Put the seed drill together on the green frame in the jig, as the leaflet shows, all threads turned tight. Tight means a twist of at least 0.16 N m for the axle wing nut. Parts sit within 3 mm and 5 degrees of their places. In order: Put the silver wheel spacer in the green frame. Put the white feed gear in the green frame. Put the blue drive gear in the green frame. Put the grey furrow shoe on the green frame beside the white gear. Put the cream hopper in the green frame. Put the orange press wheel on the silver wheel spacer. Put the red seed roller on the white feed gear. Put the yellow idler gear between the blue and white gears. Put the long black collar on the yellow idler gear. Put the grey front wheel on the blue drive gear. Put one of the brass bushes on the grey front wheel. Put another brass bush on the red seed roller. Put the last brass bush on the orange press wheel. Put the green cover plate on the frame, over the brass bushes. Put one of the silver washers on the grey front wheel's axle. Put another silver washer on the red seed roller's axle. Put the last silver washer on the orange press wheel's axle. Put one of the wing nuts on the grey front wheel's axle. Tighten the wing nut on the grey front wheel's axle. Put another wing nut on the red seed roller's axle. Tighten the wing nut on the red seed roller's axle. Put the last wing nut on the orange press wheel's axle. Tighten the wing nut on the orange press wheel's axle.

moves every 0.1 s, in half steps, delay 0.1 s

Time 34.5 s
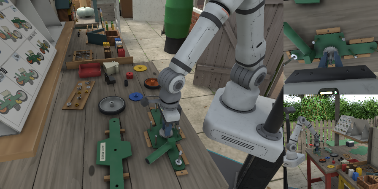C536 R525634379501600500482500598020e579506408

R500510500
hold
R500502500
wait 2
R500502500500500500511
hold
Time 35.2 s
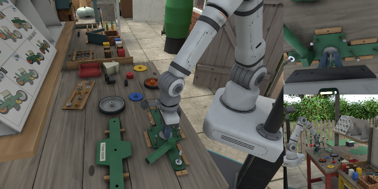C536 R525636379501600500482500598020e577507408

hold
hold
hold
hold
R500484500
R500464500
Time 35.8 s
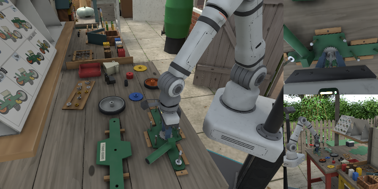C536 R525637379501600500482500598031e577507408

R500444500
R500432500
R498428502
R498434509500498500510
R488458531
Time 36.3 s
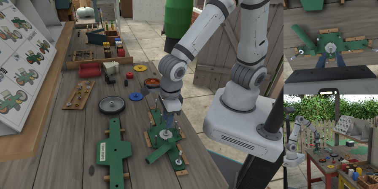C536 R525621379501600500481500598031e586502412

R475480556
R461494579
R456500593
R456502601
R454500603
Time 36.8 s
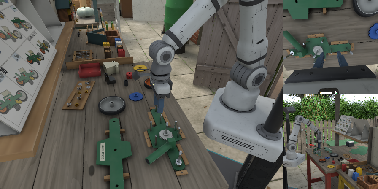C536 R516616397501600500481501598041e587501419

R454500602
R454500602502498502500
R454502602
R454500603
R454504602
